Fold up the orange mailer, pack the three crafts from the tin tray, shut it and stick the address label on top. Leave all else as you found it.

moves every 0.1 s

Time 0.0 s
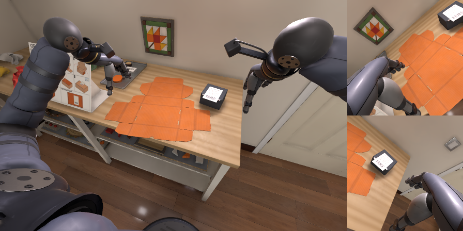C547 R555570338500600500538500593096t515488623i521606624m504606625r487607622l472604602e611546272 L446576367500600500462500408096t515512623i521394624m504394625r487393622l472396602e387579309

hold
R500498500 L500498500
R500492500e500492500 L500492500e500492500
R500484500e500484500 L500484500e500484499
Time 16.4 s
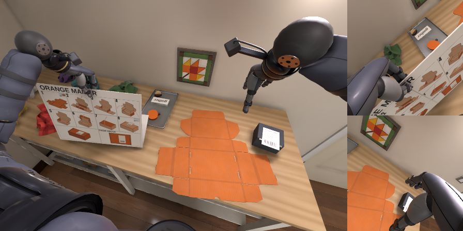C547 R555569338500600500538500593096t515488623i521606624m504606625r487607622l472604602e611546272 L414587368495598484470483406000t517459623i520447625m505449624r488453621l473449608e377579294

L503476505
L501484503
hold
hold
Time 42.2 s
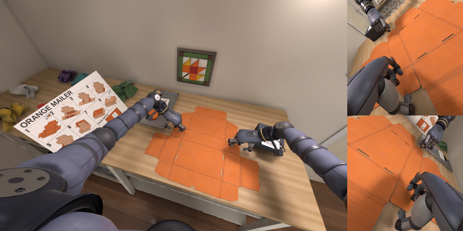C547 R580660344493600502406492534031t516516608i516578608m506544574r490540566l478539560e606588265 L500660374507600498406507534030t515484607i516422607m506457575r490460566l478461560e434604321

hold
Rr500500501
R500502500 L500502500
R499505500 L500506500
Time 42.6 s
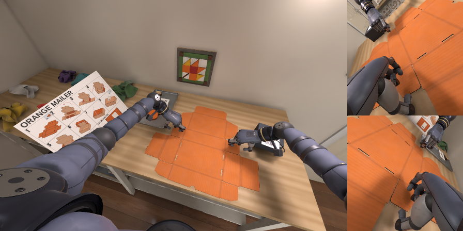C547 R580661344493600502406493534030t516516607i516578608m506544574r490540566l478539560e606588265 L500661374507600498406507534030t515484607i516422607m506457575r490460566l478461560e434604321

R498508500 L501509499
R498509500 L502509499
R498509500 L501509499
R499508501 L501508499
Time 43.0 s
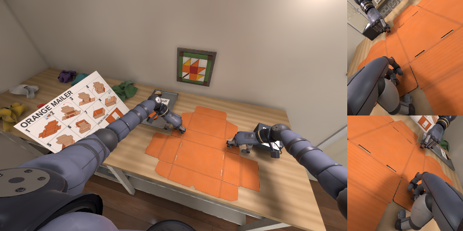C547 R580665345493600502406493534030t516516607i516578608m506544574r490540566l478539560e604590266 L500665374507600498406507534030t515484607i516422607m506457575r490460566l478461560e436605320

R499506501 L501506500
hold
hold
Lt501501500
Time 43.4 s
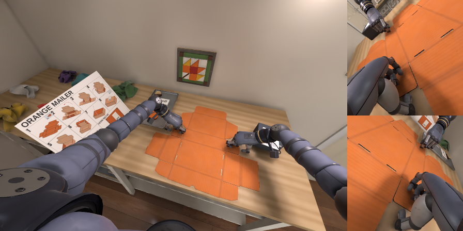C547 R580665345494600503406493534030t516516607i516578608m506544574r490540566l478539560e603591267 L500665374506600498406507534030t516484607i516422607m506457575r490460566l478461560e437605321

hold
R498504500 L501503499
R497503501t499499500 L502502499
R496502501 L504502498
R494502502 L506502498
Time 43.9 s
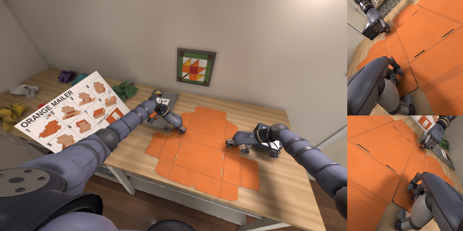C547 R579665345494600503406493534031t516515607i516578608m506544574r490540566l478539560e603591267 L501665374506600498406507534030t516485607i516422607m506457575r490460566l478461560e437605321

R494503502 L506502498
R494503502 L506502498
R496503501 L504502498
hold
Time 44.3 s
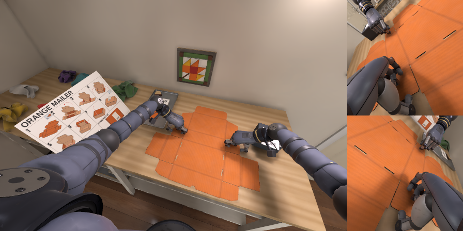C547 R578665346494600502406493534032t515514607i516578608m506544574r490540566l478539560e603591267 L503665373506600498406506534031t516486607i516422607m506457575r490460566l478461560e437605321

R497501501t500501500 L503501499t500499500
R497497500t500502500 L503497499
R497493500t500502499 L503493499t500498500
R496489501t500503499e506493499 L503489498
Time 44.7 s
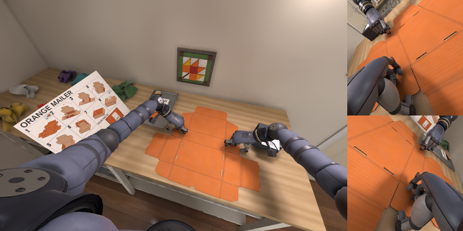C547 R577664345494600502406493534033t516514608i516578608m506544574r490540566l478539560e603590266 L503663373506600498406506534032t517486608i516422607m506457575r490460566l478461560e437605320

R495485501t500503498e506491500 L504485497t499497499
R492482502e506491500 L507482497t499497498
R489480504t500504498 L511480496t499496498
R484479505t499504498 L515479495
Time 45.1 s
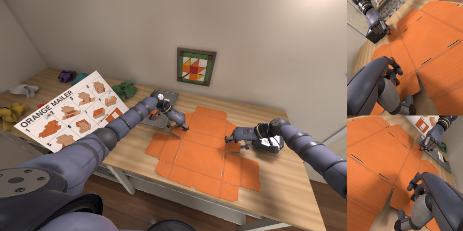C547 R576656347494600502406493534032t517514608i516578608m506544574r490540566l478539560e607586266 L504656372506600498406506534032t517487608i516422607m506457575r490460566l478461560e435604321

R485483504 L515483495t499495497
R490493503 L510493497
Rt499502499 Lt498497498
R497503501 L503503499
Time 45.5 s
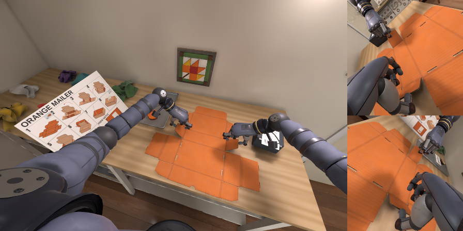C547 R573651348494600503406493534030t516517607i516578608m506544574r490540566l478539560e608584267 L508651372506600498406506534028t516483606i516422607m506457575r490460566l478461560e436604322

Lt498499499
hold
R496503501 L505503499t499500499
R491501502t499500500 L510501497t499500500
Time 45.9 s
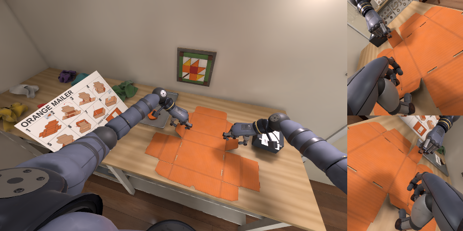C547 R572651348494600503406493534030t516517607i516578608m506544574r490540566l478539560e608584267 L508651371506600498406506534028t516483606i516422607m506457575r490460566l478461560e436604322

R486499504500502501500 L516499495499498499500t499501500
R482501508500509504500 L520501496497492497500
R482504510500513505500 L521505497496488495500
R484509509500512505500 L520510497497488496500
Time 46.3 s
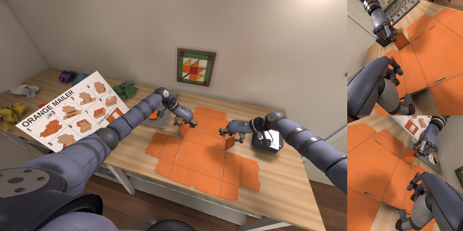C547 R567647352491600505411490545030t515517606i516578608m506544574r490540566l478539560e608584268 L515647371510599498403510523029t515483607i516422607m506457575r490460566l478461560e437605323

R486513509500511505500 L517514499497489497500
R489516508500510504500t501498501 L514516500497490497500t500502501
R491518508500509504500t501496501 L512517501497490496500t500504501
R492518508500510504500t501493502e498506497 L511518502497489496500t500507502
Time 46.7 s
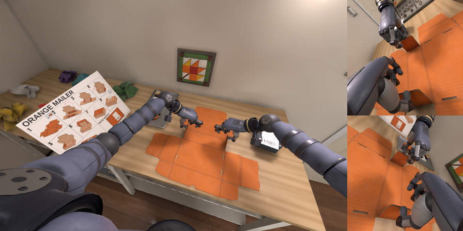C547 R561647355487599508420485558023t516523605i516578608m506544574r490540566l478539560e608586267 L522647369515599498401515507022t516477605i516422607m506457575r490460566l478461560e438609320

R493518507500511504500t500490502 L510517503498489497500t499511502
R491505508501511505500t500494501 L513504501499489496500
R491501503502511503500 L510500497500489496500
R492502502503511502500 L508502496500489496500
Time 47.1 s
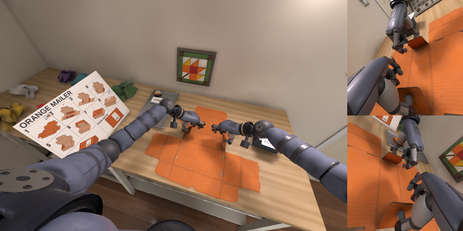C547 R557652356484598511431481570034t516512608i516578608m506544574r490540566l478539560e607587264 L526652368520598498402519490033t515487608i516422607m506457575r490460566l478461560e437613313

R493506504502511502500t500500499 L508505499500489497500
R494509506501512502500t501501499 L508508501500489497500t501499499e498507492
R495510506502512502500t501502499 L507510501500488497500
R496510504503513502500t500502499 L506510501501486497500t501498499
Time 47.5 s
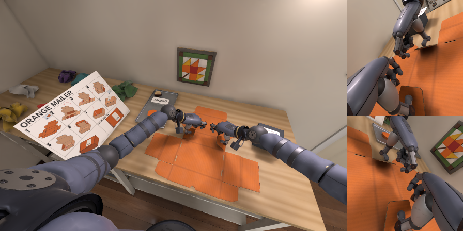C547 R554655359484597517445477581033t516513608i516578608m506544574r490540566l478539560e607587264 L529655368524597502406523474032t516486607i516422607m506457575r490460566l478461560e436616309

R496509503503514502500 L506510500501486497500
R495510503503512502500t500501499 L505511499501488497500
R496512502502509502500t500501499 L504512500501491498500
R498513502501505501500e493515495 L504512500
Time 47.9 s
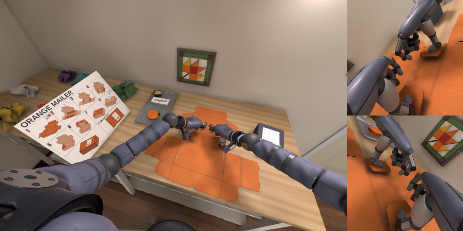C547 R552660360484596523461472588031t516516607i516578608m506544574r490540566l478539560e605592263 L531659368527596507414528458030t516485607i516422607m506457575r490460566l478461560e438620303

R499509502e496503502 L502509499
R501498500499498499500e503491504 L498498499500502501500
R503491498498495499500t500499500 L496491500499505502500
R505487498499491499500e510472509 L495487502500509502500
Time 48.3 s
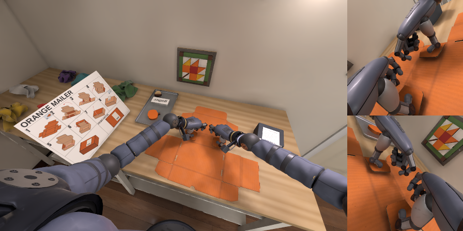C547 R553659360484596522459474587030t516516607i516578608m506544574r490540566l478539560e606589264 L531659368526596506412526460030t516484607i516422607m506457575r490460566l478461560e437620304

R506487496498488498500e507475509 L494487501500512502500
R507488495497486497500t500499500e504489502 L492488500499515503500
R506489494497483498500e501502497 L491489499499517504500
R506491494498483498500t500499500 L491491500499516504500
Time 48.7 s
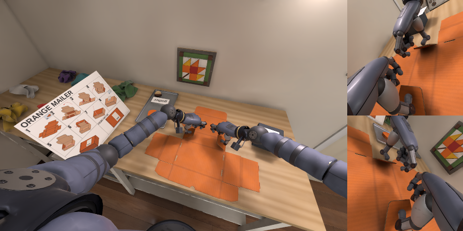C547 R556654358484598515440478577031t516516607i516578608m506544574r490540566l478539560e608583266 L528654368522598501405522480030t516484607i516422607m506457575r490460566l478461560e436614311

R506493495499486498500 L492493501500513503500
R506495495498489498500 L492495500500511502500
R507496494498490498500 L491497500500510502500
R508498494499489497500 L489498501500511503500
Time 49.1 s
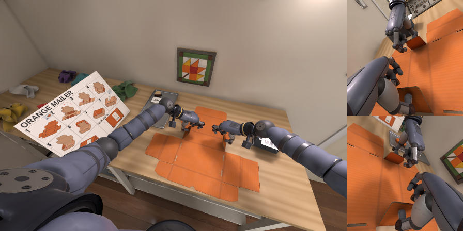C547 R558652355485598510426482565031t516515607i516578608m506544574r490540566l478539560e608584265 L524651368518598498402518497030t516484607i516422607m506457575r490460566l478461560e436610315

R510499493499488497500 L488499501501512504500
R511499493498488497500 L487499502501512503500
R512501493498488496500 L486501501501512503500
R507500489499489496500 L487500495501511503500
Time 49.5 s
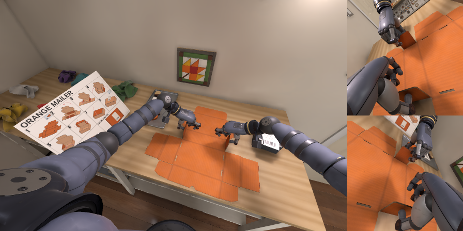C547 R563652352488599505415487551031t516515607i516578608m506544574r490540566l478539560e607584266 L518651368513599496402513516030t516484607i516422607m506457575r490460566l478461560e436607319

R501499482500490497500 L487499486501510503500
R495497471499491497500e514494488 L486497475501509503500
R490496461499492497500e519491482 L484496464502508503500
R489496456500494498500e521492477 L482496458501507502500
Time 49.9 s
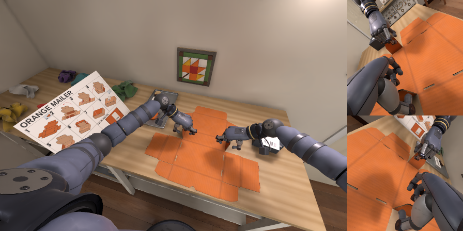C547 R562650340493600503408492539031t516515607i516578608m506544574r490540566l478539560e613581261 L511650358508600498405508530030t516484607i516422607m506457575r490460566l478461560e428608316

R488498454500495499500e520493474 L480498456500505501500
R493503453499497500500e519496471 L476503459
R500510451e518499467 L470511462
R505517449e516501463 L465516464
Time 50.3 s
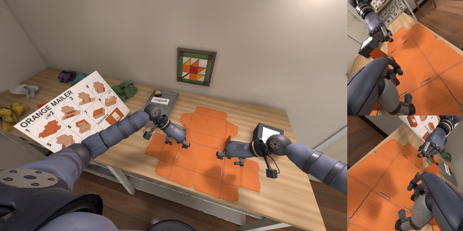C547 R559652319494600503406493534031t516515607i516578608m506544574r490540566l478539560e622579248 L500652340507600498406507534030t516484607i516422607m506457575r490460566l478461560e412609306

R506518450e514500463 L463517465
R506518450 L464518466
R506518452 L465518467500501500500
R505513465 L474513476
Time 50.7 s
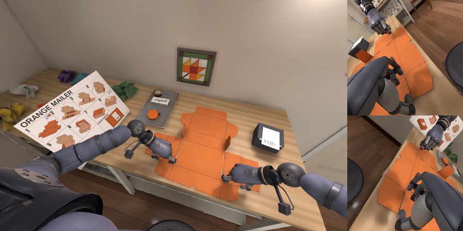C547 R561660297493600503406493534031t516515607i516578608m506544574r490540566l478539560e627579231 L484659325507600498406507534030t516484607i516422607m506457575r490460566l478461560e395606294

R502506485 L489506489
hold
hold
hold
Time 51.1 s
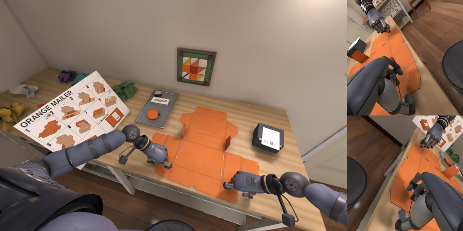C547 R562661293493600502406493534031t516515607i516578608m506544574r490540566l478539560e627579228 L481661323507600498406507534030t516484607i516422607m506457575r490460566l478461560e392604292

hold
R499503500 L501504499
R497508500 L503508499
R497510501 L503510499
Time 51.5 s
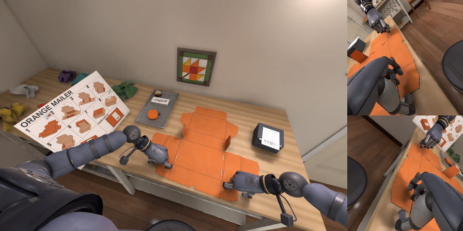C547 R561663294493600502406493534031t516515607i516578608m506544574r490540566l478539560e627580229 L482663323507600498406507534030t516484607i516422607m506457575r490460566l478461560e393605292

R497509501 L503509499
R495505501 L504505498
R494503501 L505502498
R494503502t501500500 L506502498
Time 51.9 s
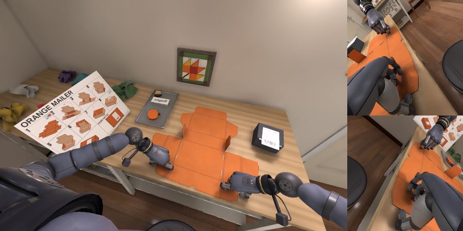C547 R559665295494600502406493534031t515515607i516578608m506544574r490540566l478539560e626582231 L484665322507600498406507534030t516484607i516422607m506457575r490460566l478461560e394607292

R495503502 L505502499
L504502499499500500500t499500500
R497502500 Lt499499500
R497499500t500502500 L502499499
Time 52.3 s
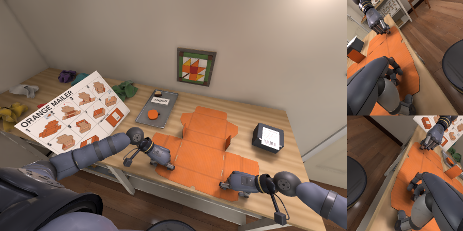C547 R559665295494600502406494534032t516514607i516578608m506544574r490540566l478539560e626582232 L484664322506600498406506534032t517486607i516422607m506457575r490460566l478461560e395607292

R497495500 L502495499
R497491501 L503490498t499497499
R496487501t499503499 L504487498
R494484501t499504498e502491503 L506484497t499496498
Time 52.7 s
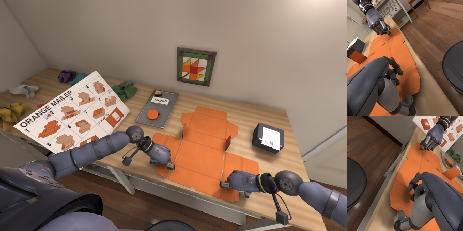C547 R558661295494600502406493534033t517513609i516578608m506544574r490540566l478539560e627580231 L485661322506600498406506534032t516486608i516422607m506457575r490460566l478461560e394606292

R491482502 L508481496t498496498
R487479504t499504497 L512479495
R484479505t499505497 L515480494t498495498
R487487504t499505497 L512488496t499495498
